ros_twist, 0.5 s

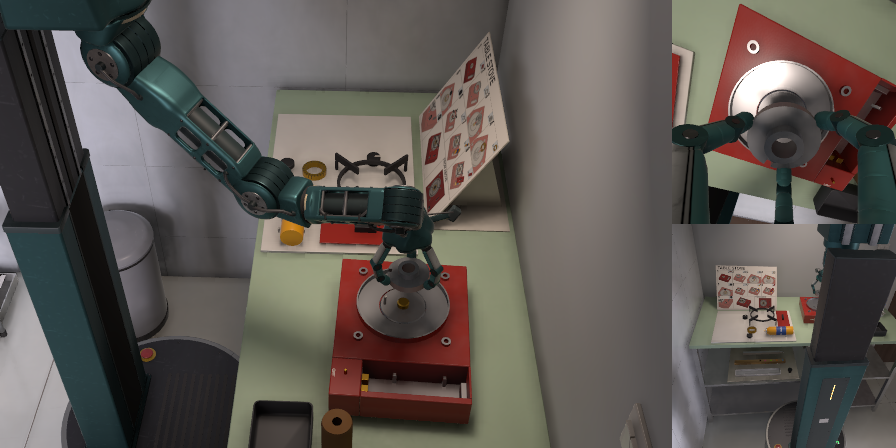R 589 -132 173, 7 -1 -100, -16 -99 0, 73, tips 0 -45 152, 39 23 152, -39 22 152. Base. Camera 474 -1227 1370, -2 71 -70, 100 3 1

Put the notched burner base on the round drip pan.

twist: {linear: {x: -0.007, y: -0.003, z: -0.079}, angular: {x: 0.01, y: 0.11, z: 0.20}}
gripper: {position: 0.059}
thumb: {thumb_x: 0.000, thumb_y: 0.000, thumb_z: 0.000}
index: {index_x: 0.000, index_y: 0.000, index_z: 0.000}
middle: {middle_x: 0.000, middle_y: 0.000, middle_z: 0.000}
cmd_vel: {linear: {x: 0.000, y: 0.000}, angular: {z: 0.000}}
